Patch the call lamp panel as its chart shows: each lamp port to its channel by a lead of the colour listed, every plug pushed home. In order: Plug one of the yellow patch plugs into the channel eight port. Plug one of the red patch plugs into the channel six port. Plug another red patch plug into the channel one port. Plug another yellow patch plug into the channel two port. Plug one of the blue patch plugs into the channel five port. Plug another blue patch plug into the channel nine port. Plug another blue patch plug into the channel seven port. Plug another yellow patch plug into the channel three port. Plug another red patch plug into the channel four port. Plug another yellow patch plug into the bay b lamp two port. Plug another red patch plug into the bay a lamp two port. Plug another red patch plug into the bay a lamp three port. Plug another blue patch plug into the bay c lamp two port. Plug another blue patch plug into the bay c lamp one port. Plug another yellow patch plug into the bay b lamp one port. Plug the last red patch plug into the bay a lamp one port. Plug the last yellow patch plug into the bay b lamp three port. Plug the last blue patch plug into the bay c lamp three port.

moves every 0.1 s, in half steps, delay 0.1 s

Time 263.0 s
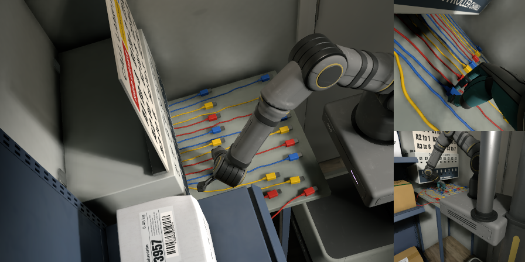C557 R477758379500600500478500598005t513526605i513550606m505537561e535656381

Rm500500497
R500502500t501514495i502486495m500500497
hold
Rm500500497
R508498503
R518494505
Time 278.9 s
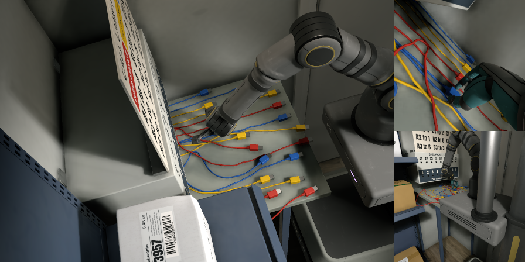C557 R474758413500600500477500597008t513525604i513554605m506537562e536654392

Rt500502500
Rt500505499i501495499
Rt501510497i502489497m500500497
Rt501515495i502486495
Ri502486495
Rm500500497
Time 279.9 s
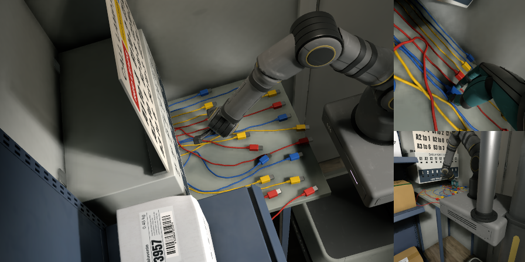C557 R476758413500600500477500597004t513528604i513551605m506537557e536653392

R600490526
R610496527500498500500t501510497i502490497
R602504525t500503499i500496499m500500501
R582512521t500499500i500501500
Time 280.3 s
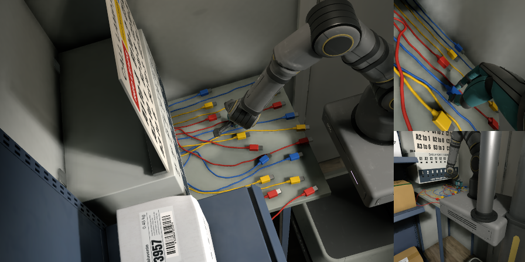C557 R490757417499600500476500597004t513528604i513551605m506537554e543646392

R553514513t500499500i500501500
R531510508t500498500i500502500m500500501
Rt500498500i500502500
R504502502t500495500i500505500m500500501
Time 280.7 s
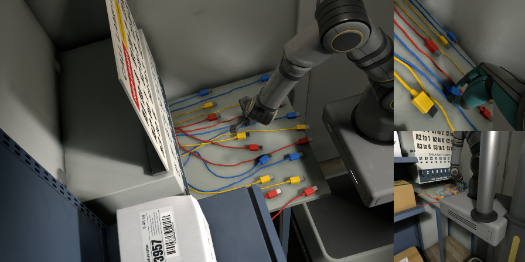C557 R499758419500600500476500597007t513525604i513553606m506537556e547644391

Rm500500502
hold
hold
Rm499500504
Rm499500504
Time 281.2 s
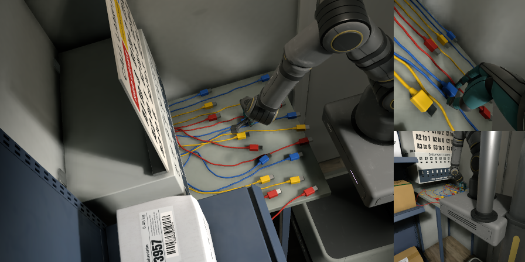C557 R499759419500600500476500597014t513521604i513558606m506537558e547644391

Rm500500502
Rm500500502
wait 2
R500494500
R496486502
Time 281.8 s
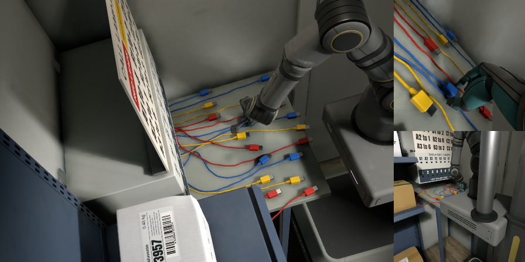C557 R499759419500600500476500597014t513521604i513558606m505537562e547644391

R486474503
R472464506
R450458509
R429458515
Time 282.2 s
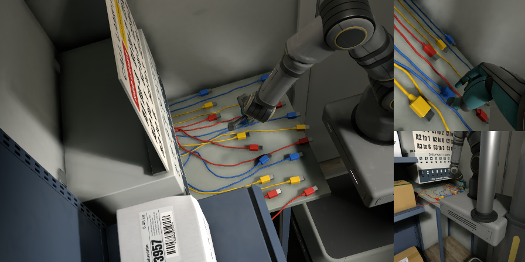C557 R497755420500600500476500597014t513521604i513558606m505537562e549643392

R409466518
R397476521e459528521
R397488521500502500500
R407496520
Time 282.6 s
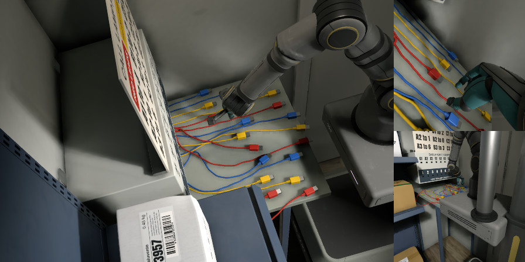C557 R483750422500600500476500597014t513521604i513558606m505537562e546644394

R427502517
R447504511
hold
hold
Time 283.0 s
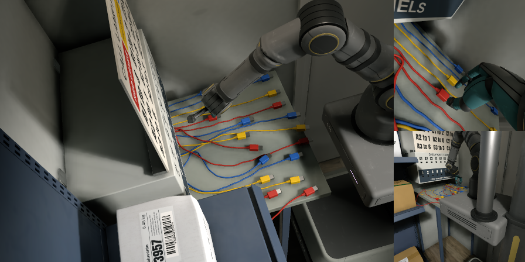C557 R472750425501600500477500597014t513521604i513558606m505537562e539650397

R494500500
hold
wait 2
R502510500
R502520500
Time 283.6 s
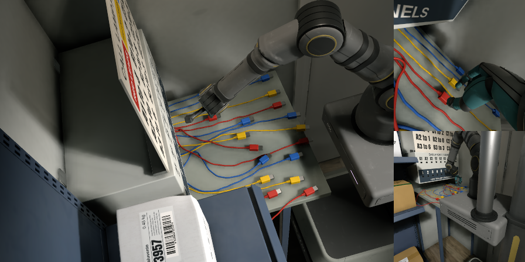C557 R471750425500600500477500597014t513521604i513558606m505537562e538651397

R502534500
R502542500500502500500t500503500i500496500
R502542500t500505500i500494500
R502534500i500494500
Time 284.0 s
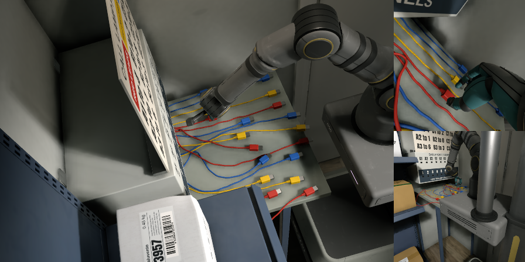C557 R471754425500600500477500597013t513521604i513558606m505537562e536653396

R500522500t500504500i500493500
Rt500504500i500493500
Rt500502500i500498499
R500502500t500504499i501493498m500500499
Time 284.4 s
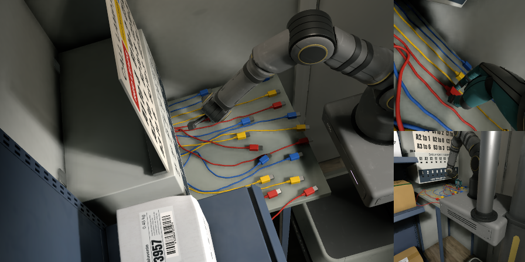C557 R471758425500600500478500598006t513526605i513551606m505537562e534655396

Rt501510497i502489496m500500497
Rt502513495i503485494
Rt501513496m500500497
Rt501514496i502485495m500500497
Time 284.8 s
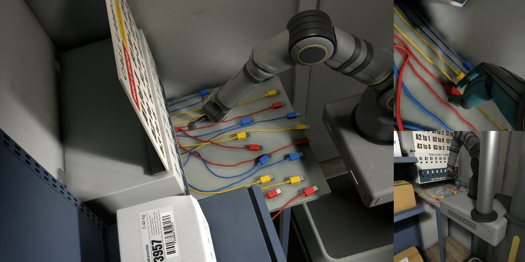C557 R471759425500600500478500598004t513526604i513550606m505537560e534655396

hold
R504498502m500500497
R512494503
R533490510
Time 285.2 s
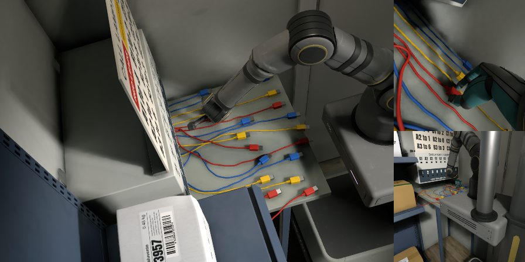C557 R471759425500600500478500598004t513526604i513549606m505537557e534655396

R561486516500498500500m500500498
R586486522500496500500
R604492525
R602500525500496498500t501507498i501493498e546460503
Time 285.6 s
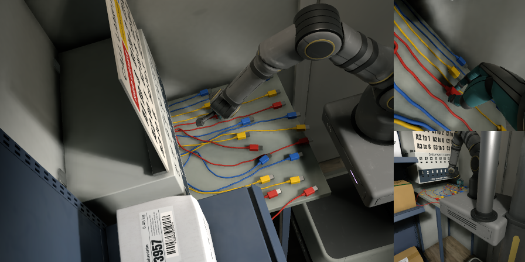C557 R479757427500600500477500597004t513526605i513549606m505537555e538651395

R586510520t500499500i500499500m500500501
R559512514i500501500
R535512508t500499500i500501500
Rt500498500i500502500
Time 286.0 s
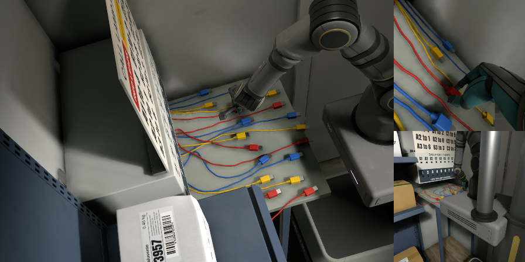C557 R493758430500600500475500597007t513524605i513551606m505537555e544646395

R506504502t500497500i500503500
Rt500494500i500508499m500500502
Rt500496500i500506499m500501503
Rt500499500m500501503
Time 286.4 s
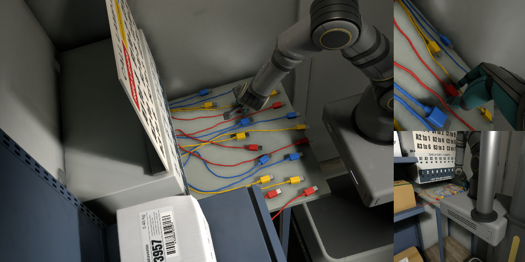C557 R495759430500600500475500597012t513521605i513554606m505537556e544645395

R500500500m500500502
Rm500500502
Rm500500502
hold
hold
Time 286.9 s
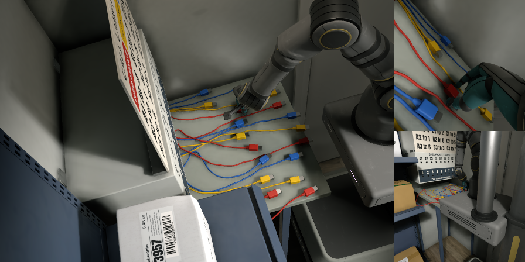C557 R495759430500600500475500597015t513520605i513558605m505538560e544645395

R500492500500498500500m500500501
R498484500498496500500
R496472502498490496500
R492466503495480492500m500499501
R488466505493464488500
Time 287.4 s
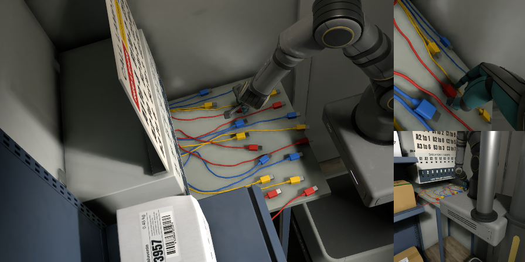C557 R495757430501600500473500596015t513520605i513558605m505538561e546644396

R484468505491448485500
R480474505489436483500m500500501
R476476504489428483500
R476480506491422485500
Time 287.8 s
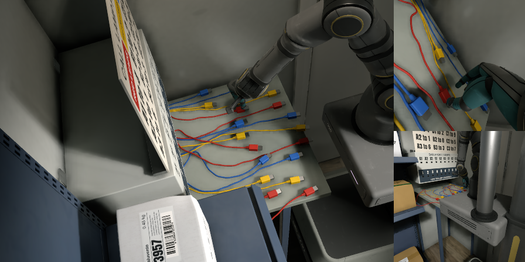C557 R493752431509600497452507587015t513520605i513558605m505537562e551641399

R476480506495420486500
R478480503497418490500
R478480503499418492500
R478480503502418496500
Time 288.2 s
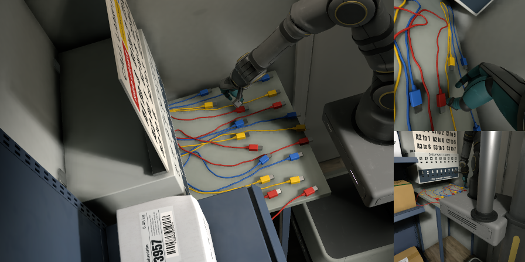C557 R490749431518598498422515560015t513520605i513558605m505537562e554640405

R480482503504416500500
R480484501504416504500
R482488501507418508500
R482494501509418511500
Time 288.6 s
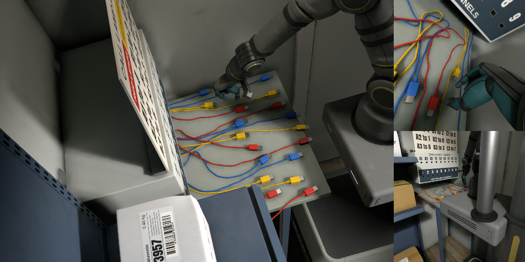C557 R487746432518598508404516521015t513520605i513558605m505537562e559640414

R482500503513420515500
R482506503515420519500
R484510503515422521500
R484514503518424525500
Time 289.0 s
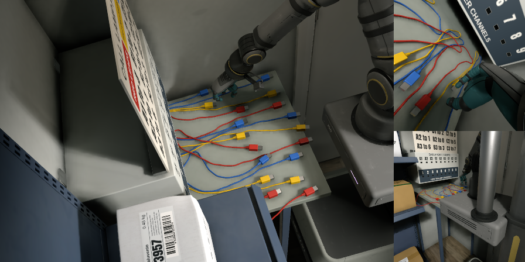C557 R484746433506598520403510478015t513520605i513558605m505537563e564645427

R486516503520426529500e551582605
R486518503522428533500e555594601
R486518503524430534500
R486518505527432538500
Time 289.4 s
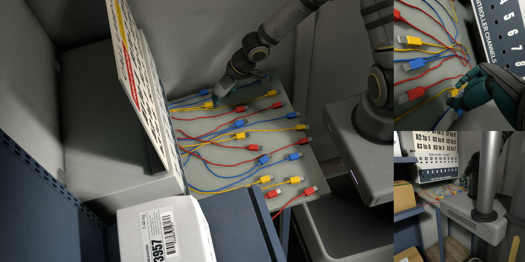C557 R481748433483595528419502442015t513520605i513558605m505537563e572656443

R486520505527434540500
R486520505527440540500
R488518505525448538500
R490514503520460533500
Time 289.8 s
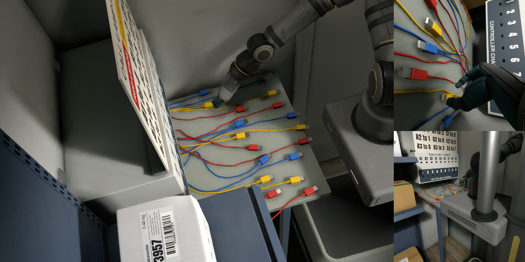C557 R478751434454584529445498417015t513520605i513558605m505537563e581676456

R492510503516470525500
hold
hold
hold
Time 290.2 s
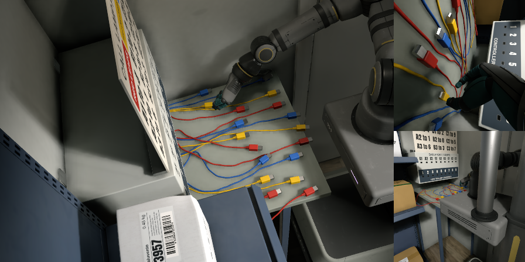C557 R477752434437573526462499408015t513520605i513558605m505537563e588693459

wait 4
R500502498
hold
hold
hold
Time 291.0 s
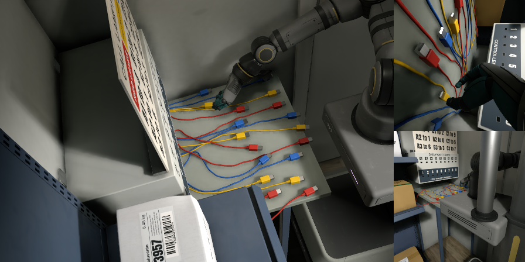C557 R477753434436572526463500407015t513520605i513558605m505537563e588694459

R490506501
R482514503
R472524508
R468530508t500504500i500498500
R471528510t500506500i500496500
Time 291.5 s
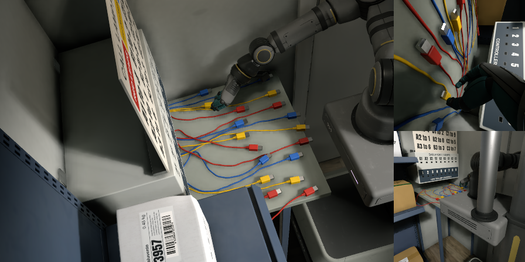C557 R475755435436572526463500407015t513520605i513558605m505537563e586695459

R474524508t500506500i500496500
R484516505t500501500i500495500
Ri500495500
Ri500495500
